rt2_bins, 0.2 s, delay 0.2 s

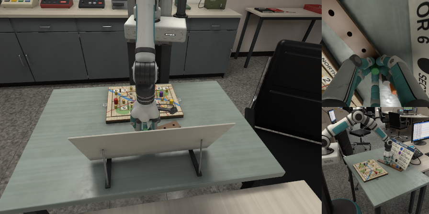R 671 69 34, 0 0 -100, 53 -85 0, 18, tips 0 -16 147, 15 -5 147, 10 14 147, -10 14 147, -16 -5 147. Base. Camera 1196 141 568, -79 -3 -62, -7 100 4

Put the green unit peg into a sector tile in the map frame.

0 128 128 128 128 128 128 255 128 130 125 124 129 124 126 125 125 130 125 124 132 129 125 128 128 128
